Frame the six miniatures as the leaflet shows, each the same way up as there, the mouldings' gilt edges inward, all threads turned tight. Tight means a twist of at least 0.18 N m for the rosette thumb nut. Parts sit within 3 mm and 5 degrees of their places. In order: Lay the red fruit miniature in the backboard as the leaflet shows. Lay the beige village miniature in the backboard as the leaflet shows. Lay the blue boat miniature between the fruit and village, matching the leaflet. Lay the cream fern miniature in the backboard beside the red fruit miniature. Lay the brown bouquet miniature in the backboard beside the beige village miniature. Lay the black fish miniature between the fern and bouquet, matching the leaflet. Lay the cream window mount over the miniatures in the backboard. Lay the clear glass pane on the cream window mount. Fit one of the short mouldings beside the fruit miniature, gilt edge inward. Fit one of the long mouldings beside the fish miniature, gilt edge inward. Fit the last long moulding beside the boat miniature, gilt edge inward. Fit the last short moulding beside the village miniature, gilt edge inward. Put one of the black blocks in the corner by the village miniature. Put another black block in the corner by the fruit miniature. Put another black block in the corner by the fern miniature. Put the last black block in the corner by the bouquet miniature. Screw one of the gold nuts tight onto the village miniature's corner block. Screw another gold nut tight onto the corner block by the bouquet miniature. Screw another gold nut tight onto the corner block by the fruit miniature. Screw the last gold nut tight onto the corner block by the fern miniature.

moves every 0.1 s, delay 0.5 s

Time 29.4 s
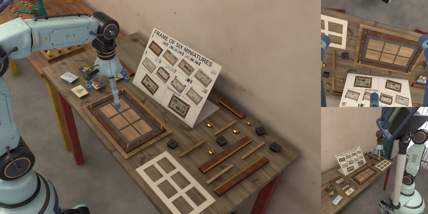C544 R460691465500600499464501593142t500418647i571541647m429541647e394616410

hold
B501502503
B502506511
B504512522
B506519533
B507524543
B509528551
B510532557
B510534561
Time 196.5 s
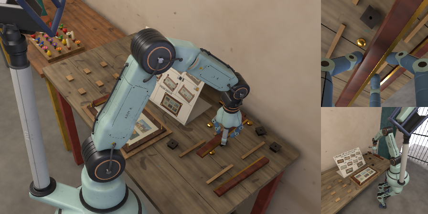C544 R564739456500600500570500428040t500471647i523515646m477515646e495627434

R444500518500479501500
R445500517500480501500
R443500517500480502500
R443500517500480502500
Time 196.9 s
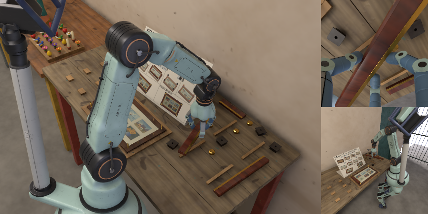C544 R540738463500600500588500452040t500471647i523515646m477515646e480621432

R444500518500480502500
R444500518501480502500
R443501517501479501500
R444500517500480501500
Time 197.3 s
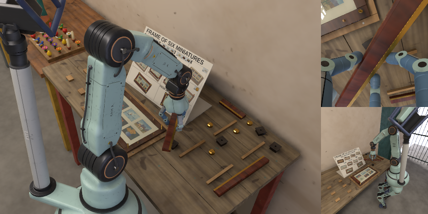C544 R516738471500600499598499481040t500471647i523515646m477515646e468618427

R443500518500480502500
R444500517500480502500
R446502517500480502500
R451510515500482502500
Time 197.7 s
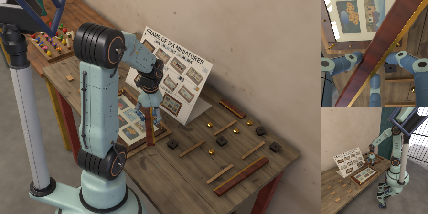C544 R492738479500600499599500512040t500471647i523515646m477515646e463617423

R459519513500485501500
R474527508500491501500
R488531504500496502500
R496530502
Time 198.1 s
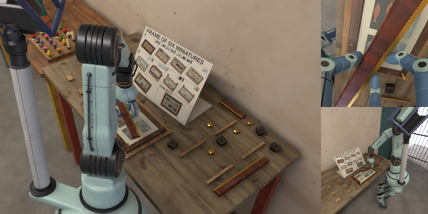C544 R468738487500600499591500541040t500471647i523515646m477515646e463617424

R499524501
R500515500501500500500
hold
hold
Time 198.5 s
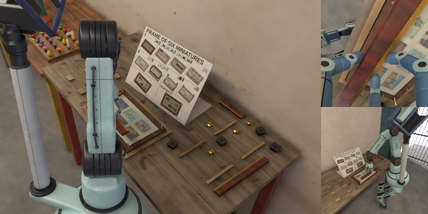C544 R451745493500600498580501560040t500471647i523515646m477515646e461620435

hold
R501504500
R501508501
R501508501
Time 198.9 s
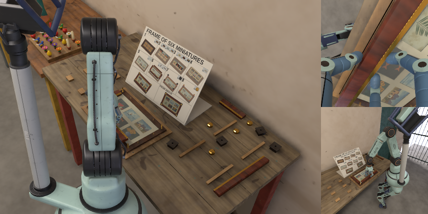C544 R450756493499600498580502561040t500471647i523515646m477515646e460623444

R500506501500500499500
R500505500
R500504500
hold
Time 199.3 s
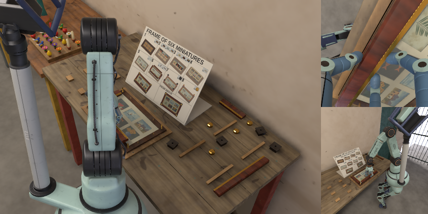C544 R450757493499600499580502561040t500471647i523515646m477515646e460623445

R500501500
hold
hold
hold
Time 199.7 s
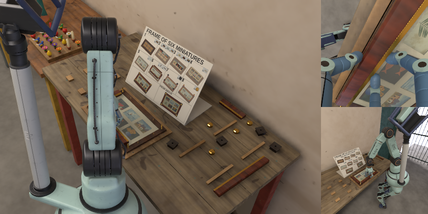C544 R450760493500600498579501561040t500471647i523515646m477515646e460625448

R501501501
R501501501499499500500
hold
R500501501
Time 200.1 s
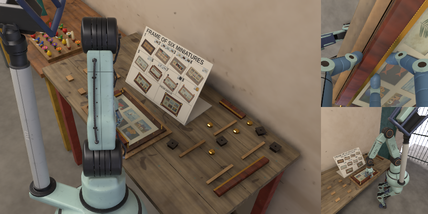C544 R450760493500600498580501561040t500471647i523515645m478515645e460625448

R500501501500499499500
hold
hold
R500501500
R499501499
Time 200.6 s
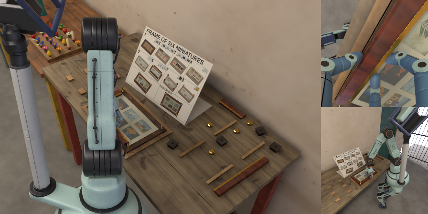C544 R450760494500600498579502561039t500471647i522515645m478515645e460625448

hold
R499501499
hold
hold
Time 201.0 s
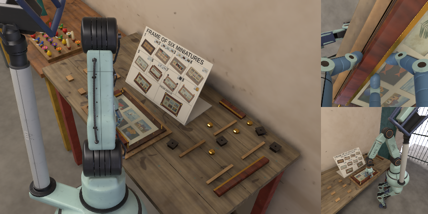C544 R450760494501600498579501562039t500470647i522515645m478514645e460625449

R499500500
hold
hold
hold
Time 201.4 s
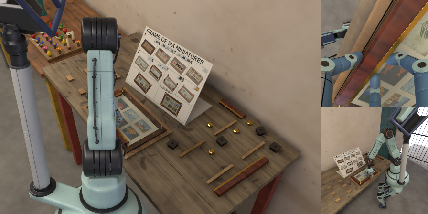C544 R450760494501600498579501562039t500471647i522515645m478515645e460625448

R500502500
R500505500i500495499
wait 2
R500501500t500504499i500496500m501498500
Rt500501500i500499500m500499500
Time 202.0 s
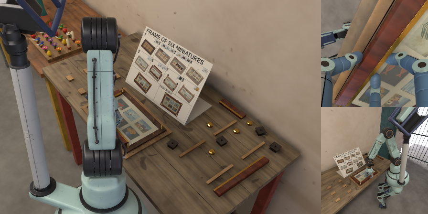C544 R450761493501600498579501562039t500471647i522515645m478515645e459625449

Rt500499500i501501500m499501500
Rt500497500i503502500m497502500
Rt500496500i504502500m496502500
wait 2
Ri503501501
Ri503501501
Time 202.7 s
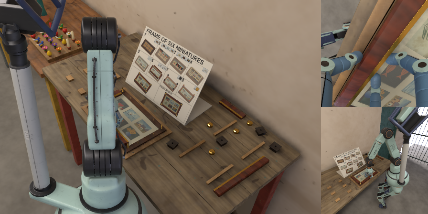C544 R450762493501600498579501562040t500470647i522516645m478515645e459626450

Ri503501501
Ri504501501
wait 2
R501487499t500494500i511505502m493503501
R505474497499499500500i513505502m492503501
R517469489500494500500i506502501m493502501
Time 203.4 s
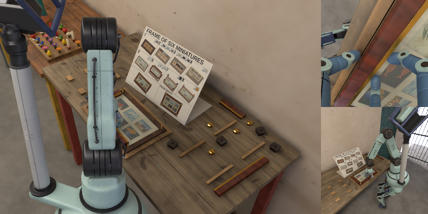C544 R450762493501600498579501562048t500466647i526517645m474517645e459626450

R530472481500488500500
R540483473500484500500i498499500
R545494470500483500500m499500500
R547500469500482499500
R548501468500482499500
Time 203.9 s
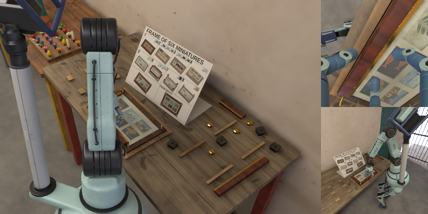C544 R452755492501600497577501563063t500461647i536521647m468520646e460623444

R548501468500482499500
R549500468499481499500
R549500468499481498500
R548501468500482498500
